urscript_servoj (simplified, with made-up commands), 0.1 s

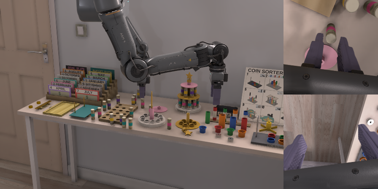R joints 13 -4 -21 89 6 -103 15, 483 -87 287, 0 0 -100, 0 100 0, 94. L joints -38 61 -18 87 -29 -20 66, 112 508 87, 0 0 -100, 6 100 0, 28. Torso joints 786. Base. Camera 309 -1626 824, -9 94 -32, 100 9 -1
right: servoj([0.2345, -0.0669, -0.3718, 1.5474, 0.1091, -1.7912, 0.2703])
right: rq_move(0)
left: servoj([-0.6666, 1.0568, -0.3219, 1.5181, -0.5047, -0.3506, 1.1452])
left: rq_move(178)
set_torso([0.786])
set_base([0.000, 0.000, 0.0000])

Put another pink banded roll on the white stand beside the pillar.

right: servoj([0.2343, -0.0660, -0.3711, 1.5486, 0.1088, -1.7922, 0.2697])
left: servoj([-0.6255, 1.0259, -0.3462, 1.4728, -0.5042, -0.3475, 1.1070])
